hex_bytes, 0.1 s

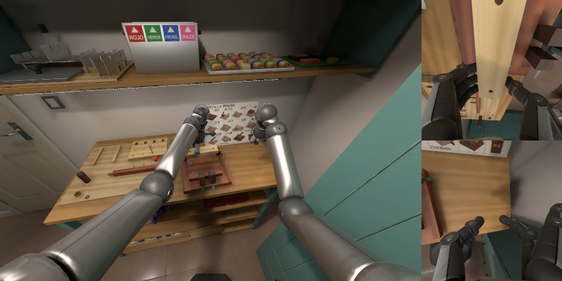R 268 494 564, 21 92 34, 94 -28 17, 27, tips 0 -23 145, 23 101 130, 0 22 147, -23 101 130. L -87 551 547, -19 98 -5, 22 0 -98, 43, tips 0 31 144, 23 -30 146, 0 -30 146, -23 -30 146. Base. Head 0 41. Camera 727, 0 66 75, 100 0 0

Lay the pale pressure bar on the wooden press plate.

80380980B800800800C8D80080080080080080080080080080080C7F780E7F8801800800800C608008008008008008008008008008008008008127FC800800800
